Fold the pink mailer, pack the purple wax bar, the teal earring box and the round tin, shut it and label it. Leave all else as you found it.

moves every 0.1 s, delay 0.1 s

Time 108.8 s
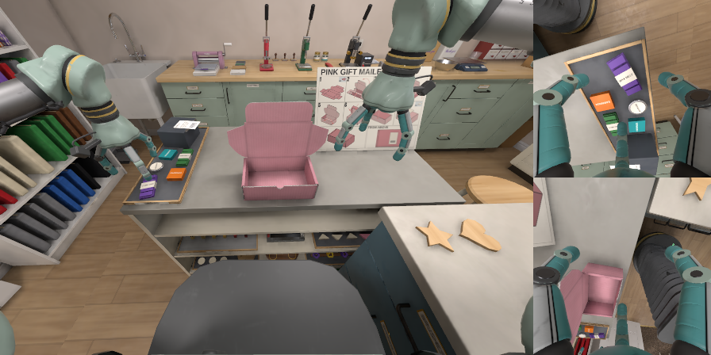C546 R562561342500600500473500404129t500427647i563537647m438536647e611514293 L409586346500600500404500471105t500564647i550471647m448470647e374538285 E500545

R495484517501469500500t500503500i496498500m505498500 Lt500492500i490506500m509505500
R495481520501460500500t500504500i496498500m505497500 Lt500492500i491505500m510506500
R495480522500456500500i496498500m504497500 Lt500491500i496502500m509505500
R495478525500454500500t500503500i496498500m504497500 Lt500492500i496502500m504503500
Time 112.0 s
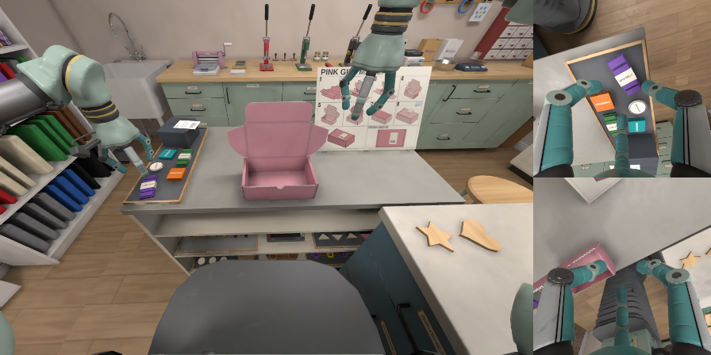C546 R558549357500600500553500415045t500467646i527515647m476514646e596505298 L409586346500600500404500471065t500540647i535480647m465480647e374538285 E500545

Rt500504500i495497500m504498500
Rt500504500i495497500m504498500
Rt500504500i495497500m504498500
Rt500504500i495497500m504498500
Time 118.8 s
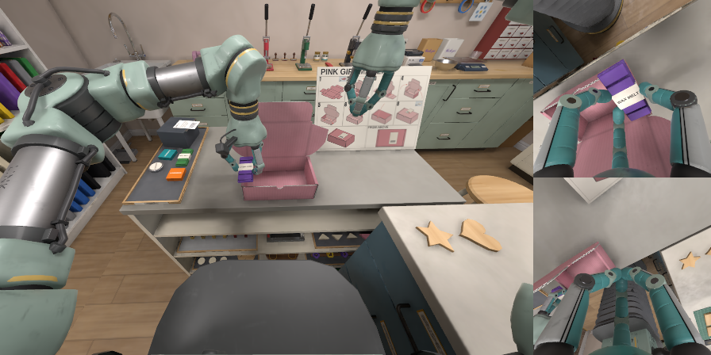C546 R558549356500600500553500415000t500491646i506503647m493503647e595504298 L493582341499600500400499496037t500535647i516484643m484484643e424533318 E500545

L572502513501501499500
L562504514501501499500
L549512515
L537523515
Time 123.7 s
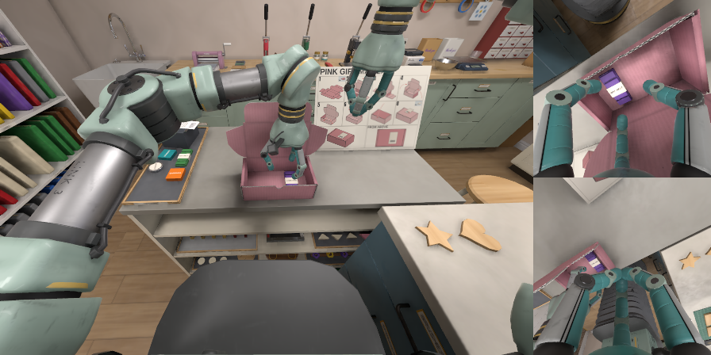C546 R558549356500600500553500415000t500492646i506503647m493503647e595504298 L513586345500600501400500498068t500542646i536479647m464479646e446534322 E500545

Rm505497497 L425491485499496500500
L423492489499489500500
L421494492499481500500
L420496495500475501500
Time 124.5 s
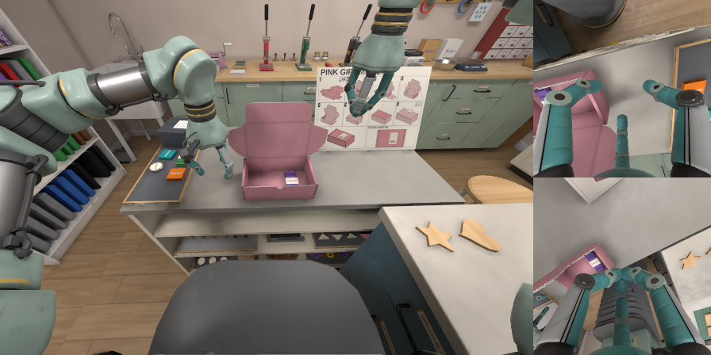C546 R558549356500600500553500415000t500492646i506503647m493503647e596505298 L464582340500600501407501464068t500542646i536479647m464479646e402535310 E500545

L426501536500468500500
L428501544500468501500
L431502550500468501500
L435503555500467501500
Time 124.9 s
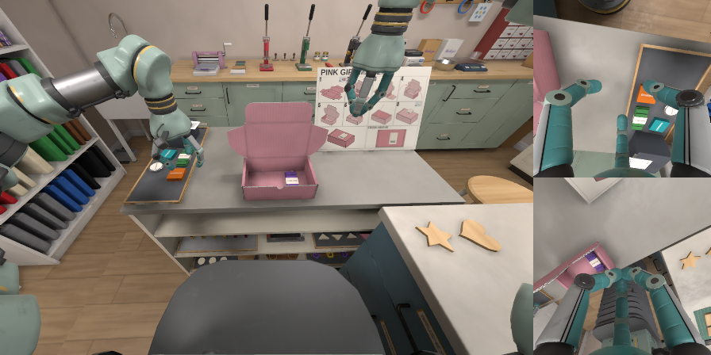C546 R558549357500600500553500415000t500492646i506503647m493503647e596505298 L440583351501600500426501433068t500542646i536479647m464479646e390537302 E500545

L441503557501468501500
L448504555501470501500
L456504550501473501500
L469503538501479501500
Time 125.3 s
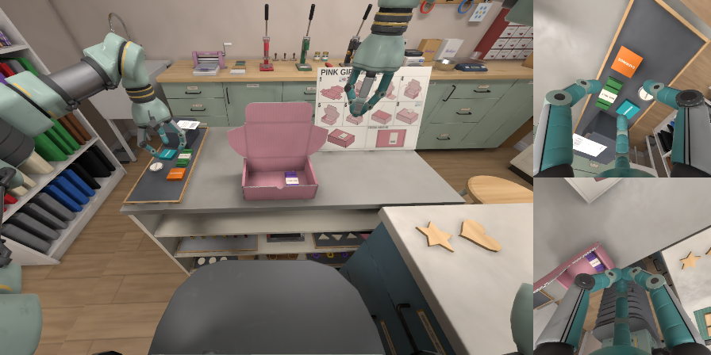C546 R558549357500600500553500415000t500492646i506503647m493503647e596505298 L420584369501600499454500411068t500542646i536479647m464479646e394537305 E500545

L480502527501485501500
L487501518501489501500
L490500515501491501500
L491500514501491501500
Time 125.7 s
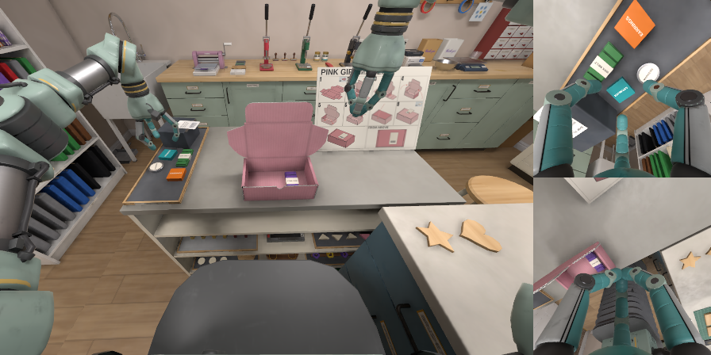C546 R558549356500600500553500415000t500492646i506503647m493503647e596505298 L411586380501600500473500404068t500542646i536479647m464479646e403537310 E500545

L491500515500491501500
L491500513500491501500
L494500508
L498499501501496500500
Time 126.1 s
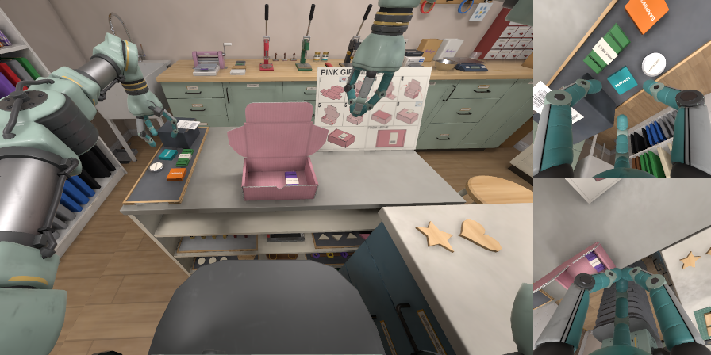C546 R558549356500600500553500415000t500492646i506503647m493503647e596505298 L408586386500600499483499401068t500542646i536479647m464479646e415538316 E500545

hold
hold
hold
hold
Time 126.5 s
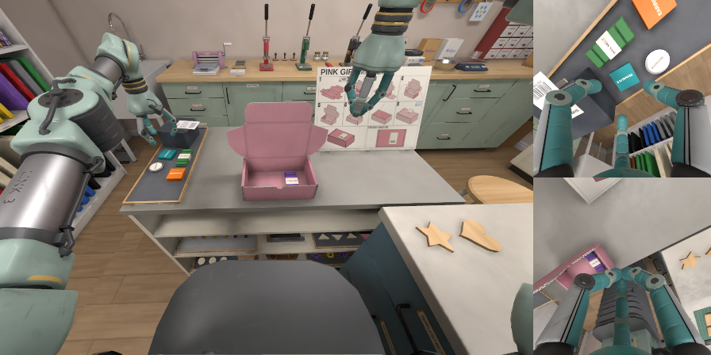C546 R558549356500600500553500415000t500492646i506503647m493503647e596505298 L407586387500600500487500401068t500542646i536479647m464479646e422538319 E500545

hold
L501509496e488508496
L500518495e479512495
L498526495e477517494
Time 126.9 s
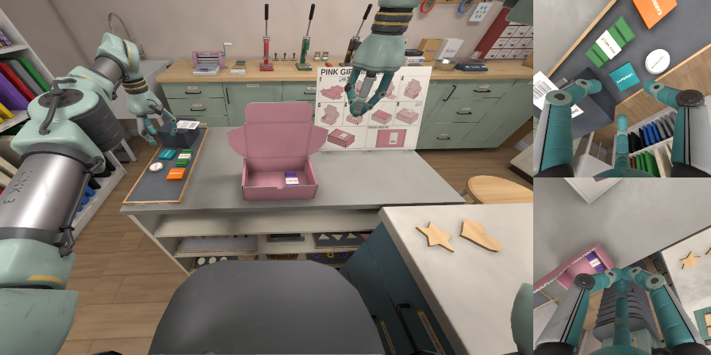C546 R558549356500600500553500415000t500492646i506503647m493503647e596505298 L407587388500600500487500401068t500542646i536479647m464479646e421538319 E500545

L498528495e482517495
L499529495500499500500
L500528496
L500520496
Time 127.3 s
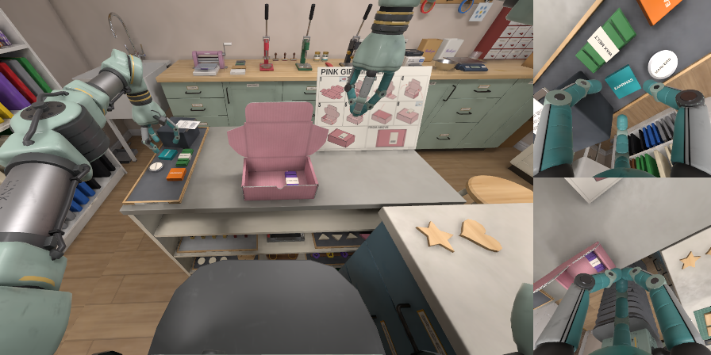C546 R558549356500600500553500415000t500492646i506503647m493503647e596504298 L406596387500600500487500401068t500542646i536479647m464479646e413543316 E500545

hold
hold
hold
L501499497
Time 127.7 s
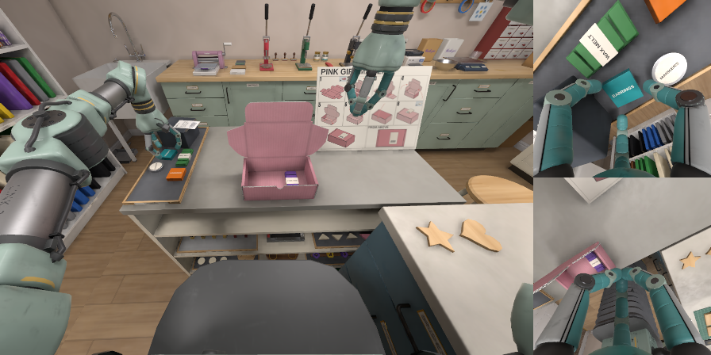C546 R558549356500600500553500415000t500492646i506503647m493503647e596504298 L406601387500600500488500401068t500542646i536479647m464479646e411546316 E500545

hold
hold
hold
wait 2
L502498495
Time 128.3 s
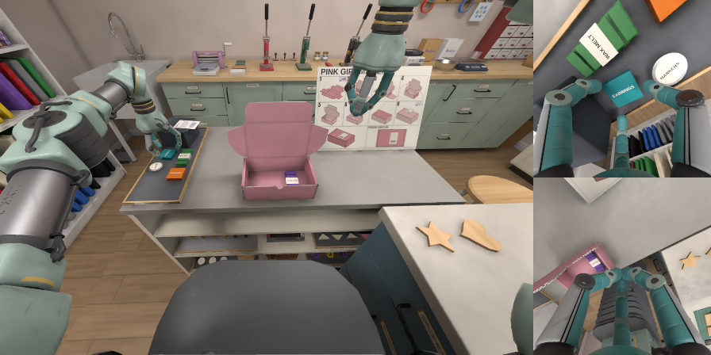C546 R558549356500600500553500415000t500492646i506503647m493503647e596504298 L406601387500600500488500401068t500542646i536479647m464479646e411546316 E500545

L503498495
hold
hold
hold
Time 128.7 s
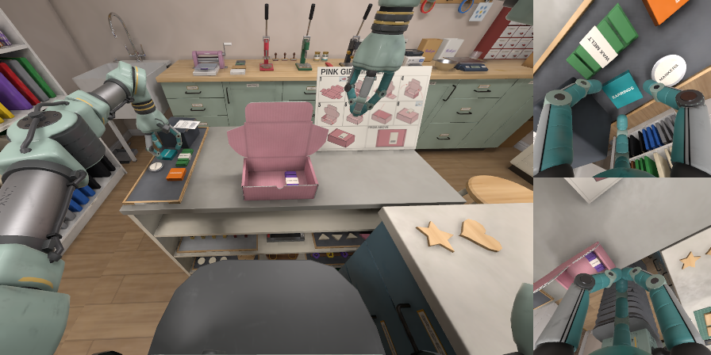C546 R558549356500600500553500415000t500492646i506503647m493503647e596504298 L406601386500600500488500401068t500542646i536479647m464479646e410546315 E500545

L501504497
L501510497
L501512497
L501511497
hold
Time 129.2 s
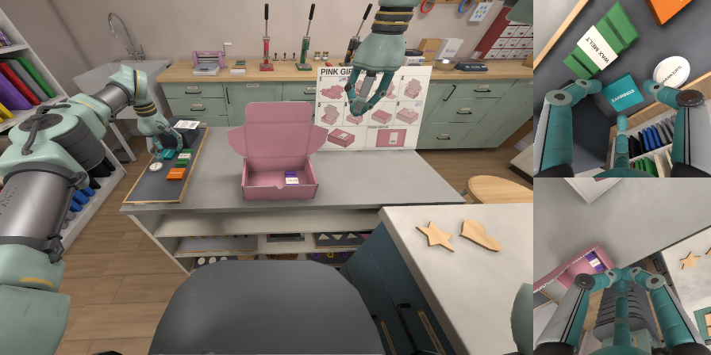C546 R558549356500600500553500415000t500492646i506503647m493503647e596504298 L406603386500600500488500401068t500542646i536479647m464479646e409547315 E500545

hold
Ri495496497
Lt500496500i496502500m504502500
Lt500488500i489506500m510506500
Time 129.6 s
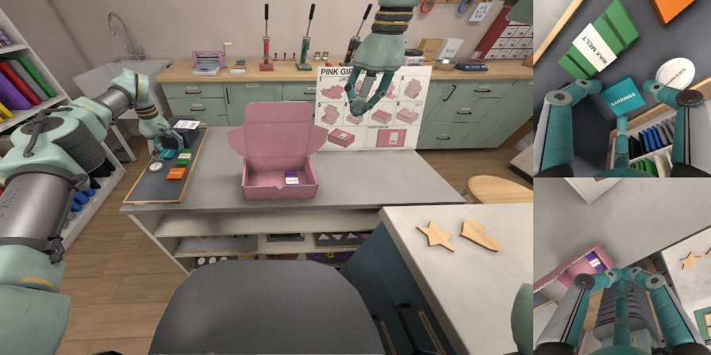C546 R558549356500600500553500415000t500492646i506503647m493503647e596504298 L406605386500600500488500401068t500542646i536479647m464479646e409548315 E500545

Lt500488500m510506500
Lt500498500i498501500m502501500
Lt500496498i491505496m509504497
Lt500487495i479512491m521511492
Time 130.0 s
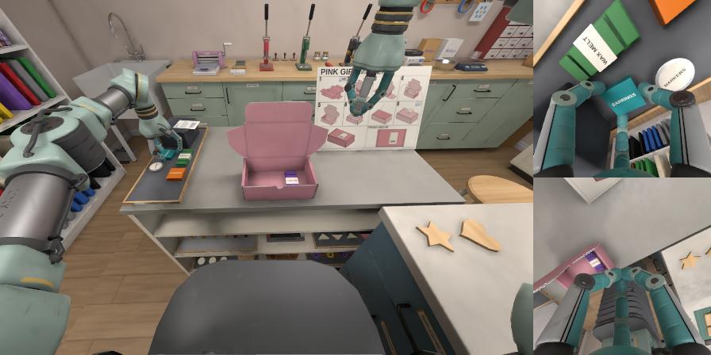C546 R558549356500600500553500415000t500492646i506503647m493503647e596504298 L406605386500600500488500401056t500535647i531482647m468482647e409548315 E500545

Lt500477491i470517485m530516485
hold
Lt500481492i471514486
Lt500491496i469509486m530509487
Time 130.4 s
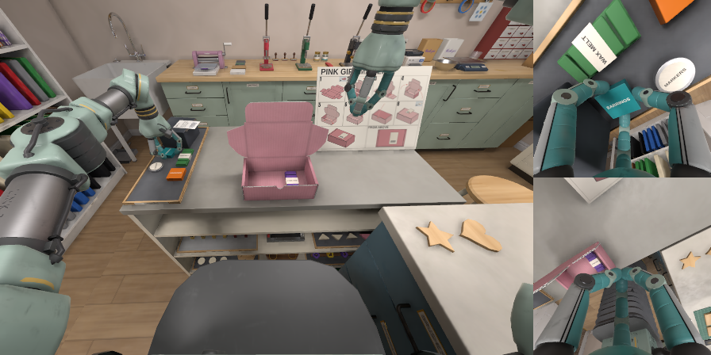C546 R558549356500600500553500415000t500492646i506503647m493503647e596504298 L406605386500600500488500401043t500524643i530488645m471488645e409548315 E500545

hold
Li469508486m530508487
Li468508486m531508487
Lt500492497
Lm532507486
L501494497i467508485
L501488497t500493497
L501480496i467507486m532507486
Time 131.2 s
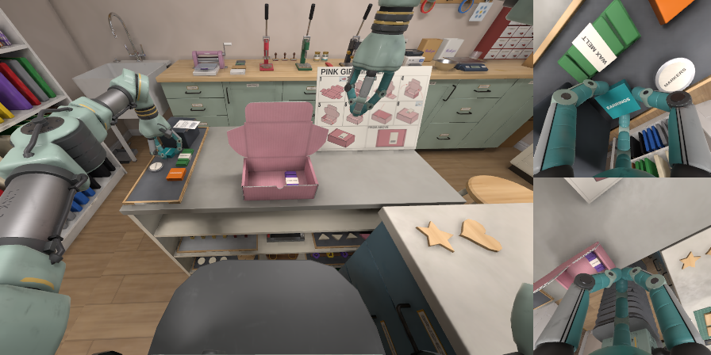C546 R558549356500600500553500415000t500492646i506503647m493503647e596504298 L406605386500600500488500401043t500524643i529487645m471487645e409548315 E500545

Rm506497497 L501474494t500494498
L501467491i467506486m532506486
L500464489t500495498
L501471490m532505486
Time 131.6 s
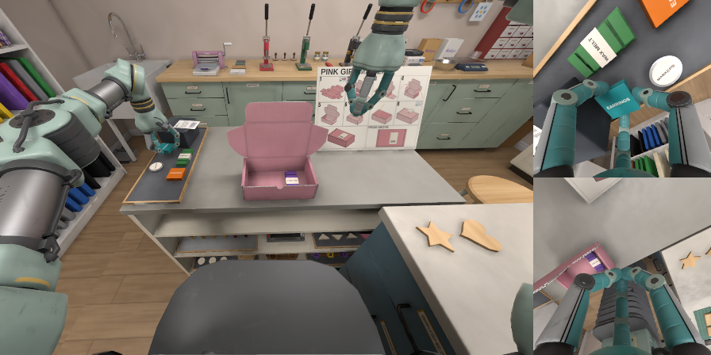C546 R558549356500600500553500415000t500492646i506503647m494503647e596504298 L406598386500600500488500401043t500524643i529487645m471487645e408544314 E500545

L501483493i468506486
Lt500496499i468505486
Ri496497497 Lm532504487
Rm505497497
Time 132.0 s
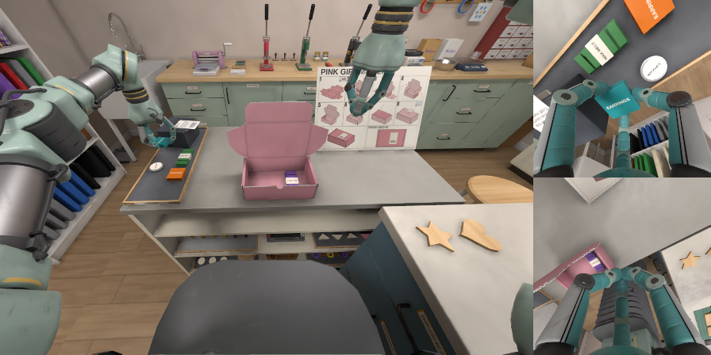C546 R558549356500600500553500415000t500491646i506503647m494503647e596504298 L406591384500600500488500401043t500524643i529487645m471487645e406540313 E500545

Lt500497499i467504486
Lm532504486
Rt500504499 L502498496500501500500
L508496487500507500500t500498499i467504486
L515494475500514500500m533503486
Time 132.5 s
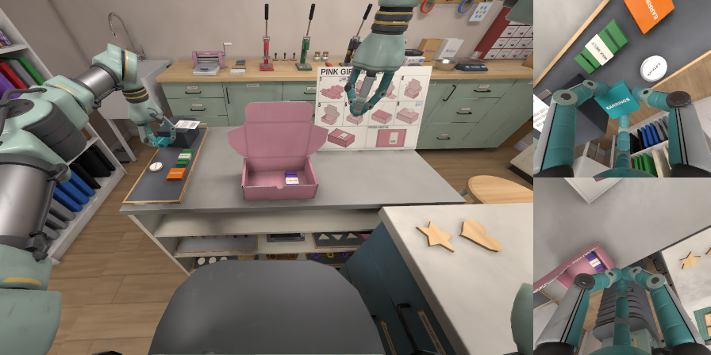C546 R558549356500600500553500415000t500492646i507503646m494503647e596504298 L406591384500600500487500401043t500524644i529486645m471487645e406540313 E500545

L521492465501520500500t500499500
L529491455500525500500i467503486
L537489448500529500500
L546487443500532500500
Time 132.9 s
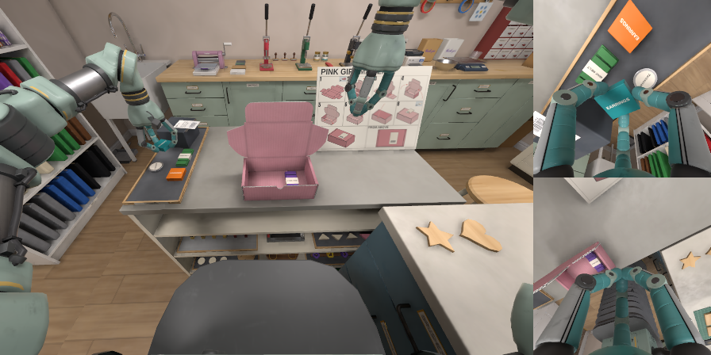C546 R558549356500600500553500415000t500492647i507503647m494503647e596504298 L412589375500600501469500405043t500525644i529486645m471486645e395539306 E500545

L553487440500534499500
L560487440499536499500
L564488443499536500500
L569489449499537500500
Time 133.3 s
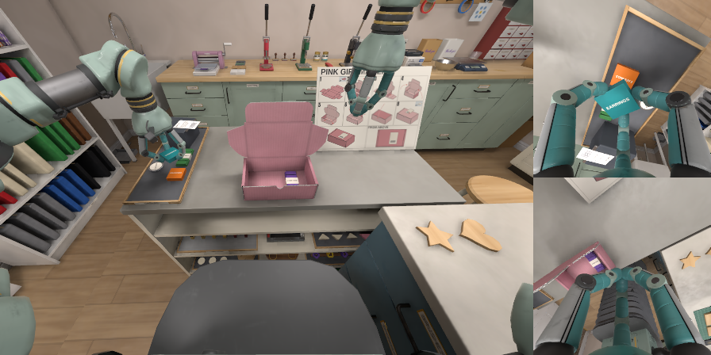C546 R558549356500600500553500415000t500492647i507503647m494503647e596504298 L428586357500600501437501422043t500524644i529486645m471486645e387537299 E500545

L572491456499536500500
L575492466499537499500t500499500
L576494475499536500500
L578496485499536500500
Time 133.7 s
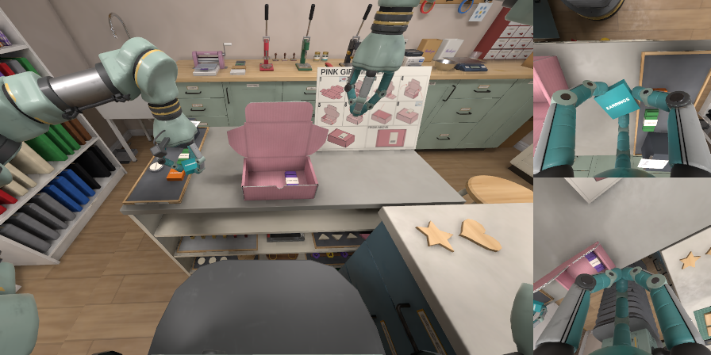C546 R558549357500600500553500415000t500492647i507503647m494503647e596505298 L450583342500600501411500454044t500524644i529486645m471486645e392534303 E500545

L580498494499536500500
L582499504499528499500
L582500511500517499500
L577502514
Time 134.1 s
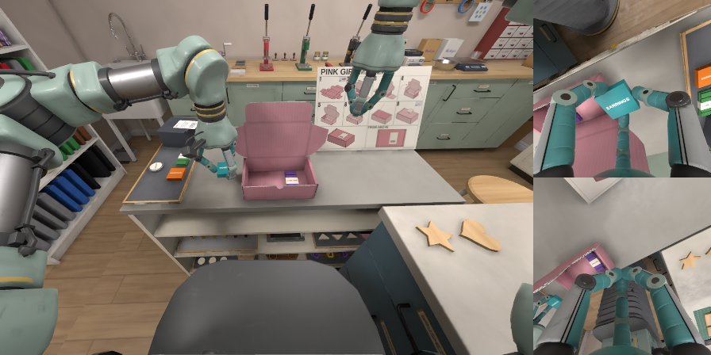C546 R558549357500600500553500415000t500492647i507503647m494503647e596504298 L476582339500600500400500491044t500524644i529486645m471486645e411532314 E500545

L569503516
L557511517
L544520518t500500499
L528532515
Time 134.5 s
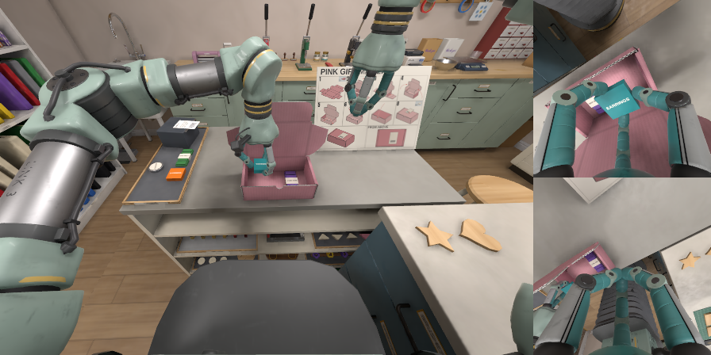C546 R558549356500600500553500415000t500492647i507503647m494503647e595504298 L499584345500600500400500498044t500524644i529486645m471486645e433532320 E500545

Rt500503498 L515541511
L505544505
L500541501t500488495i473513487m527512488
L499532499
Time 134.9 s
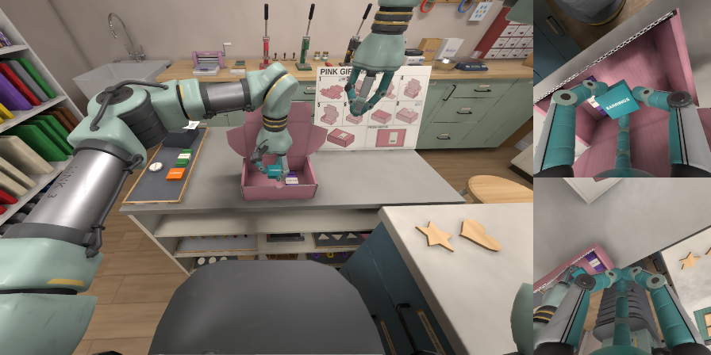C546 R558549356500600500553500415000t500492646i507503647m494503647e595504298 L507596349500600500400500497044t500525643i529486645m471486645e441540323 E500545

L499522499t500490495i472513487
L503513499i472511487m528510487
L507506499
L511502499t500490496
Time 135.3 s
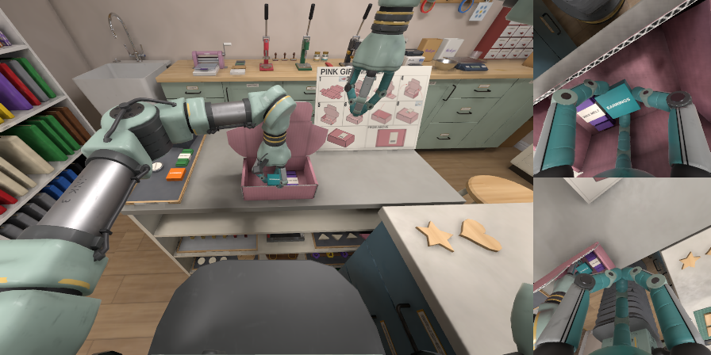C546 R558549356500600500553500415000t500492646i507503647m494503647e595504298 L507605349500600500400500497042t500524643i529488645m470488645e441546323 E500545

L513500499i471510487m528510488
L511500499
Lt500491496i475511489m525510489
Lt500496498i488504496m512504496
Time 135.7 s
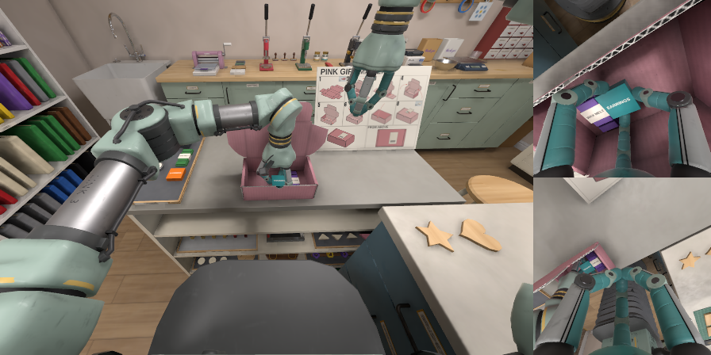C546 R558549356500600500553500415000t500492646i507503647m494503647e595504298 L511606349500600500400500497043t500524643i529488645m470488645e445546324 E500545

L500499499t500501500i500500501m500499500
Lt500501500i501499500m499499500
Ri495496497 Lt500502500i502498500m498498500
Lt500503500i502498499m498499500
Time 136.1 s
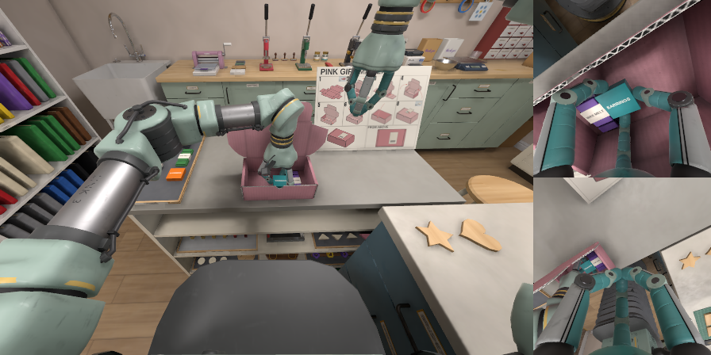C546 R558549356500600500553500415000t500492646i507503647m494503647e595504298 L512606349500600500400500497046t500526643i532487646m469487645e446547324 E500545

Lm499499500
Li501499500
Lm501500500
hold
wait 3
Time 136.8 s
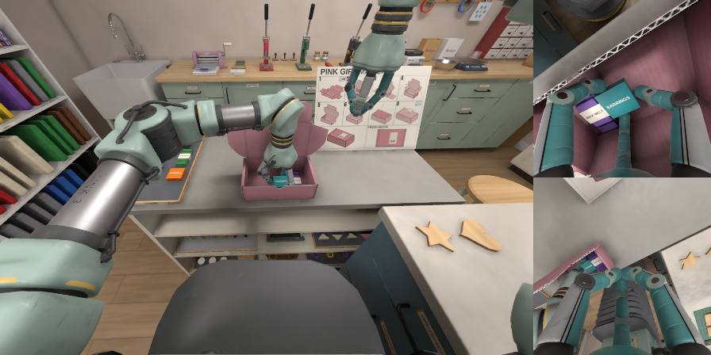C546 R558549356500600500553500415000t500492646i507503646m494503647e595504298 L512606349500600500400500497051t500529643i533486645m468486645e446547324 E500545

hold
L498499500
hold
L497499500t500501500
Li499500500
Lt500502501m500499500
hold
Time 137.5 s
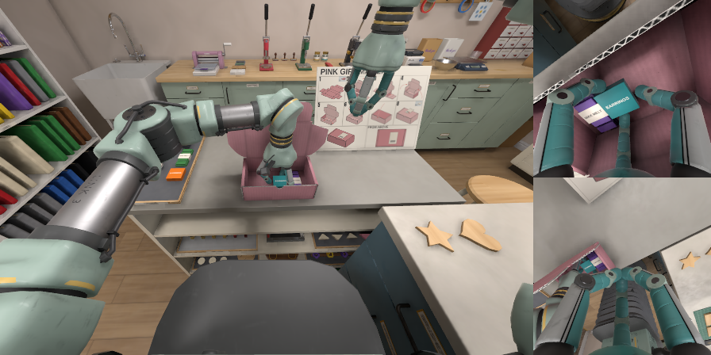C546 R558549356500600500553500415000t500492646i507503646m494503647e595504298 L511606350500600500400500497052t500530644i533485645m468486645e445547324 E500545

hold
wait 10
L499490499
L499480499
L500467498
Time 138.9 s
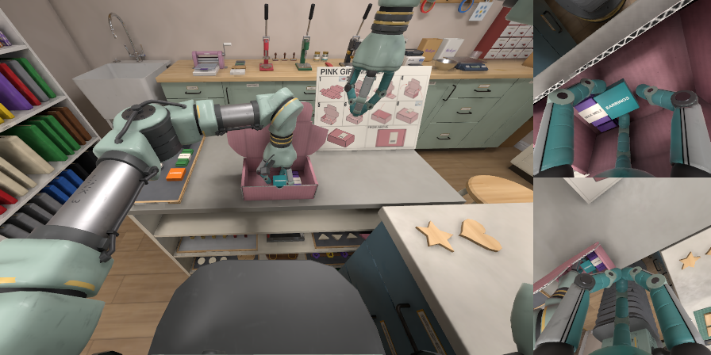C546 R558549356500600500553500415000t500492646i507503646m494503647e595504298 L511605350500600500400500497052t500531644i533485645m468486645e445546323 E500545

L500459496
L500455495t500502500i500499500m500499500
L497457493t500505502i501497501m499497501
L483467489t500506502i501496501m498496501
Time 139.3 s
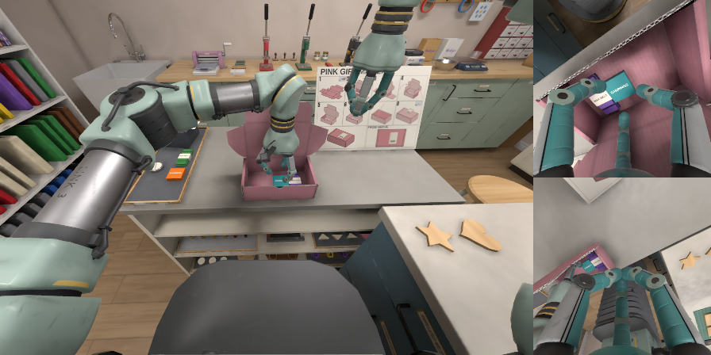C546 R558549356500600500553500415000t500492646i507503646m494503647e595504298 L511593349500600500400500497053t500532644i533485645m468485645e446539323 E500545

L467478484t500506502
L451485481
L442487479i500498500m500498500
L435489480
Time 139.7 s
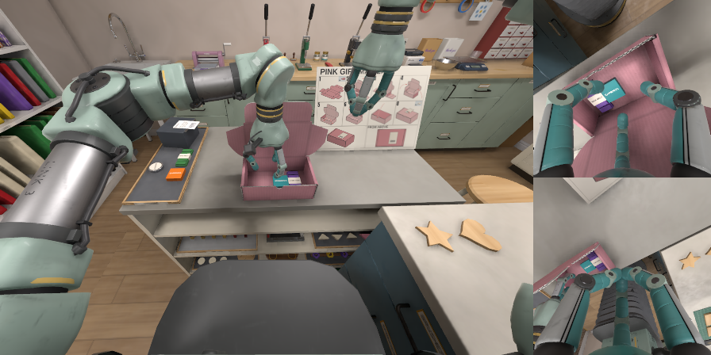C546 R558549356500600500553500415000t500492646i507503646m494503647e595504298 L501585344500600501400500497061t500538646i533482646m466482646e437533321 E500545

L431490482499502500500
L427492487499509500500
L424494491499517500500
L422497497500522501500
